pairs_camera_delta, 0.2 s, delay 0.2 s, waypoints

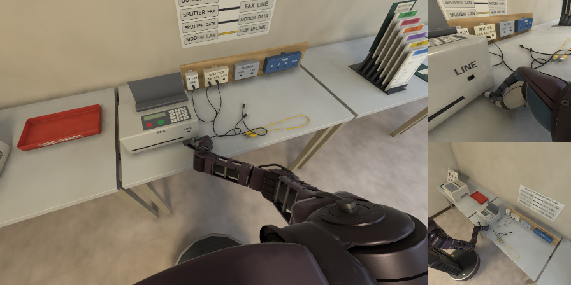R -77 -4 786, -54 0 84, 67 -61 43, 0, tips 13 30 105, 13 49 105, 5 37 55, -8 34 50, -18 33 45. Base. Head -19 55. Camera 656, 0 -57 -82

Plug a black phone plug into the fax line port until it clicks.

position x=+4 y=+2 z=-30 rotation rx=-5.2 ry=-4.7 rz=+6.1 grip=+1 thumb thumb_x=+1 thumb_y=+7 thumb_z=-2 index index_x=+1 index_y=-7 index_z=-2 middle middle_x=+0 middle_y=+1 middle_z=-2 ring ring_x=+0 ring_y=+0 ring_z=-1 little little_x=+0 little_y=+0 little_z=-1 | base forward=+0 left=+1 turn_left=+0.0
